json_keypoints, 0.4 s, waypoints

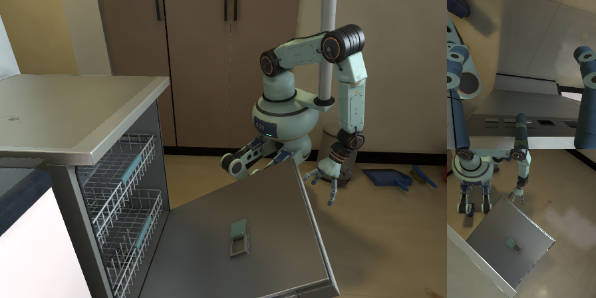R 123 357 413, 37 -23 -90, 84 50 22, 142, tips 0 -82 147, 71 41 147, -70 40 147. Camera 1003 794 1086, -58 -66 -47, -75 66 0
{"arm": {"points": [78.4, 384.1, 520.8, 55.1, 316.1, 395.1, 190.6, 397.8, 430.2], "thumb": [0.0, -81.9, 146.6], "index": [70.8, 40.8, 146.7], "middle": [-70.2, 39.9, 147.0]}}

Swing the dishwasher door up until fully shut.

{"arm": {"points": [130.5, 372.4, 594.9, 117.8, 295.8, 472.7, 253.0, 373.1, 517.7], "thumb": [0.0, -81.8, 146.7], "index": [70.7, 40.7, 146.8], "middle": [-77.0, 44.8, 143.1]}}
